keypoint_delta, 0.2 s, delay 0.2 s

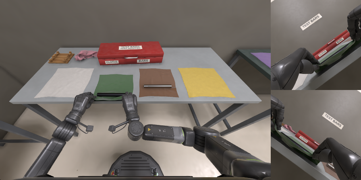R -60 498 355, -16 62 76, -13 -78 61, 0, tips 13 43 125, 18 52 126, 4 50 127, -12 47 121, -28 48 110. L -250 498 354, 16 62 76, -13 78 -61, 0, tips 14 -42 125, 21 -51 126, 3 -49 126, -13 -47 122, -28 -49 109. Base. Head 0 49. Camera 1395, 0 77 64, 100 0 0

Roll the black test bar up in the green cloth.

R499489508502508491501510493t504527489i502483493m501491495r500500500l500500500 L502488508497510491497511492t504476490i499515494m501507497r500500500l500499500 B500500500
